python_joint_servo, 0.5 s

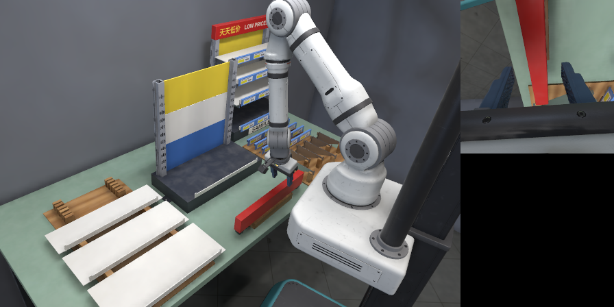R joints 13 46 146 -122 24 -148, 314 -135 123, -6 -34 -94, 98 -17 0, 58. Torso joints 569. Base. Camera -21 883 937, 40 -72 -57, -84 -53 8
arm.servo_j([0.219, 0.806, 2.549, -2.128, 0.417, -2.591])
arm.gripper.move(0.058)
torso.move(0.569)
base.move(0.000, 0.000, 0.000)

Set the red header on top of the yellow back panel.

arm.servo_j([0.179, 0.920, 2.507, -2.402, 0.382, -2.278])
